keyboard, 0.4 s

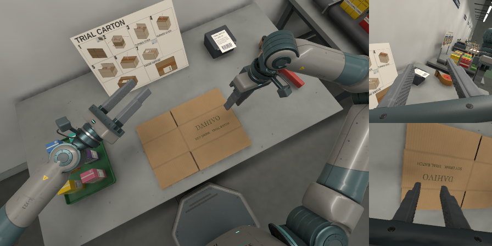R 154 625 267, -23 97 -11, -86 -25 -44, 40. L -152 472 256, 64 1 77, 71 -39 -59, 66. Base. Camera 807, -4 95 30, 100 4 0

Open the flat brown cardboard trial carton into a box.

R> d12 f13 w8 j1 x4 L> d33 f42 s40 i12 e15 j24 x7
